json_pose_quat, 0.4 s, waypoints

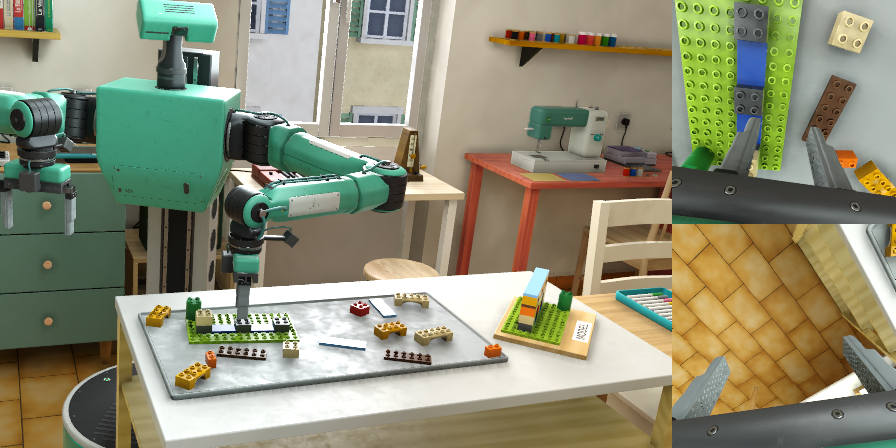R 633 -87 1000, 0 1 -100, 0 100 1, 110. L 599 311 865, 0 0 -100, 97 25 0, 46. Base. Camera 2073 569 1514, -95 -6 -29, -9 99 9
{"right": {"position": [0.633, -0.087, 1.000], "rotation": [0.002, 0.000, 1.000, 0.003], "gripper": 0.110}, "left": {"position": [0.599, 0.311, 0.865], "rotation": [0.002, 0.611, 0.792, 0.001], "gripper": 0.046}, "base": [0.000, 0.000, 0.000]}

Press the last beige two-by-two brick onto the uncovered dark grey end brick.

{"left": {"position": [0.624, 0.419, 0.839], "rotation": [0.003, 0.647, 0.763, 0.003]}}
